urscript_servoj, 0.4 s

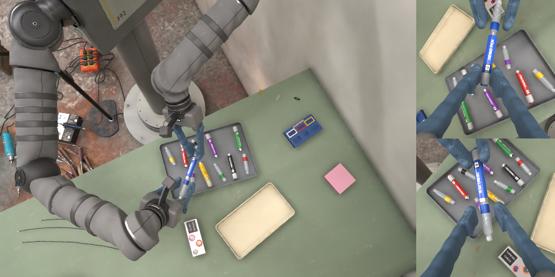R joints 57 52 -39 85 -122 124 -126, 548 -298 157, -6 57 -82, 93 32 15, 27. L joints 108 -3 -107 99 -134 70 20, 511 -205 165, 53 -32 -79, -84 -31 -44, 13. Camera 649 -300 993, -16 18 -97, 76 65 -1
servoj([0.9980, 0.9047, -0.6761, 1.4763, -2.1344, 2.1634, -2.2032]) # right
rq_move(199) # right
servoj([1.8879, -0.0588, -1.8762, 1.7328, -2.3351, 1.2170, 0.3434]) # left
rq_move(227) # left

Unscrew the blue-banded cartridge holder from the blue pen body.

servoj([0.9951, 0.9055, -0.6730, 1.4777, -2.1327, 2.1609, -2.2030]) # right
rq_move(255) # right
servoj([1.8873, -0.0583, -1.8756, 1.7316, -2.3326, 1.2166, 0.3413]) # left
rq_move(255) # left
